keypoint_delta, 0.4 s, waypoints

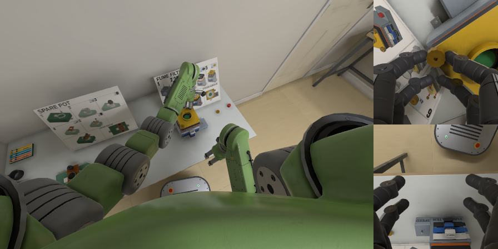R 153 677 166, 0 100 0, -91 0 -41, 79, tips 18 -48 147, 18 47 146, -18 48 147, -18 -48 147. L 10 698 480, 0 100 0, -20 0 -98, 19, tips 18 17 147, 18 -18 147, -18 -10 144, -18 10 144. Base. Camera 856, 0 89 45, 100 0 0

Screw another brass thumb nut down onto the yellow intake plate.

R500500500504500502496500498t500500500i500500500m500500500r500500500 L510499513487501529515500471t500485493i500521490m500512495r500488495 B500500500
